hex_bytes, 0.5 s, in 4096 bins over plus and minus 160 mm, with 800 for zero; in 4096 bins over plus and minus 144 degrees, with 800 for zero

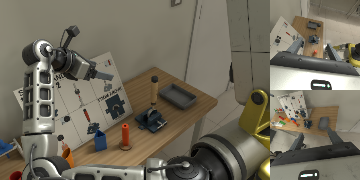R 442 396 791, -76 60 26, 40 12 91, 80. L -108 409 635, 62 57 54, 65 1 -76, 83. Base. Camera 769, 0 61 79, 100 0 0

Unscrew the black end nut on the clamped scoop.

8AC768D3D88C87F7A98C28F0857AF57E573187A7DE804800800
